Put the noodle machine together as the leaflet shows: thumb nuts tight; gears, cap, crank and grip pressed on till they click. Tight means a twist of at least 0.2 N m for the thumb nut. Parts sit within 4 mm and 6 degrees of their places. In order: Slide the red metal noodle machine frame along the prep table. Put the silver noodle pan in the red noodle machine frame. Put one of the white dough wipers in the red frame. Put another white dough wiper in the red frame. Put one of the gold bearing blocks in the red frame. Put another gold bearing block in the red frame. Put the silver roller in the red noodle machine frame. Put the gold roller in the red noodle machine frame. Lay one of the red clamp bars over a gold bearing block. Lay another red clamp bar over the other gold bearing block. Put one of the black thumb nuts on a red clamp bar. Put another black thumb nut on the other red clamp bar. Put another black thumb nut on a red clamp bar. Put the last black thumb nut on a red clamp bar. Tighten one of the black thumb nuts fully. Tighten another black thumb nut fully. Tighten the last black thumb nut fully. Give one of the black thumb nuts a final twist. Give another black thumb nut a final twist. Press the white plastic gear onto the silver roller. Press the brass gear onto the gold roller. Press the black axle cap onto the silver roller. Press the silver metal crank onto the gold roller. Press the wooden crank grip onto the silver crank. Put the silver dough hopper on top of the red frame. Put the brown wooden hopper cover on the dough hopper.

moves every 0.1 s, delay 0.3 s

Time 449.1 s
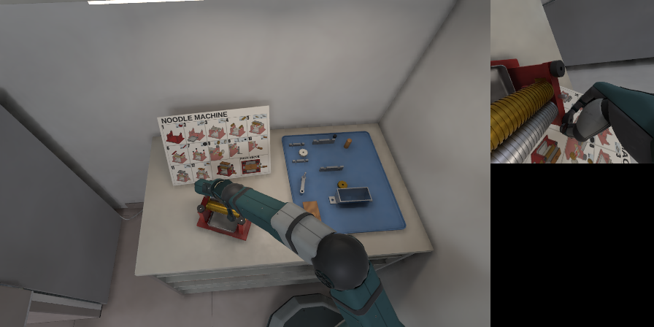C559 R475719365510580559401500517009t515529624i515563626m507543568e548628276

R501497506475529511500
R503498505479529512500
R504498505482529514500t511527490i505476490m500501498
R506498505485530515500
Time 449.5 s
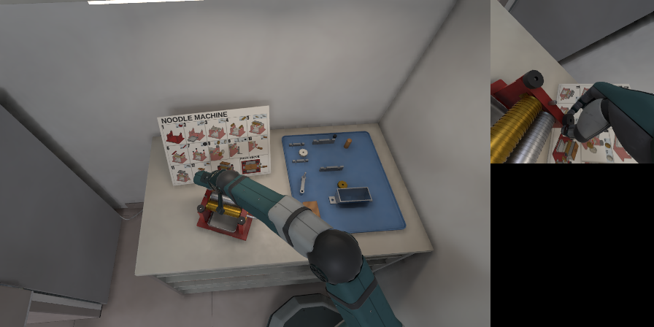C559 R474719365513596523414500550009t509528624i515562625m507543565e546632280

R507499505486530516500t517527491
R508499504488529517500
R509500503490529519500t520527491m500501499
R509501501491530522500t522527491
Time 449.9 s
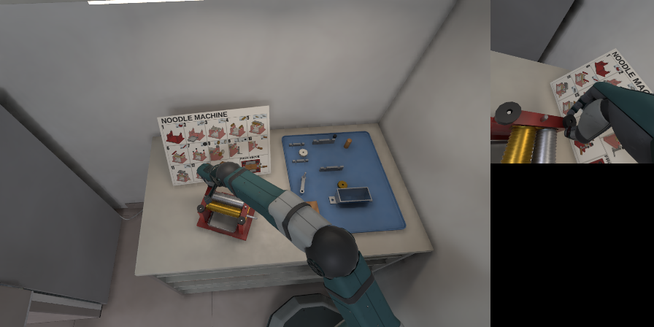C559 R474719366493600496446500584008t503529623i517561625m507544563e547633282

R507501499493530525500
R506502498495529530500
R505503497497527532500t522524491
R505503498499517523500
